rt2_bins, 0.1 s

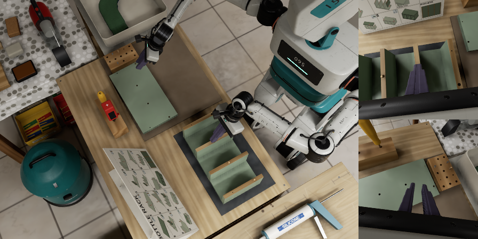R 526 -535 136, 39 -31 -87, -64 -77 -1, 20. L 525 -47 140, 42 -9 -90, -21 -98 0, 0. Base. Camera 937 314 1628, -22 -32 -92, -75 66 -5

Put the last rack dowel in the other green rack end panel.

0 128 104 124 127 129 118 214 127 128 132 128 128 128 254 128 128 128
